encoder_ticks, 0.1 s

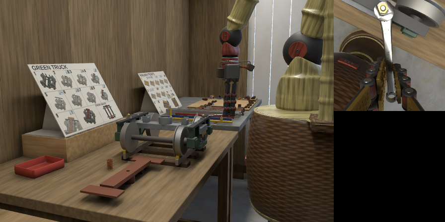R joints 19 -20 39 133 -2 26 -46, 288 -95 171, 2 -2 -100, 48 -88 3, 12. Torso joints 259. Base. Camera 62 1103 364, 37 -92 -16, -93 -37 -1
2269,1823,2494,3565,2030,2340,1520,12,259,0,0,2048

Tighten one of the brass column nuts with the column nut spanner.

2249,1816,2491,3580,2056,2349,1620,0,259,0,0,2048
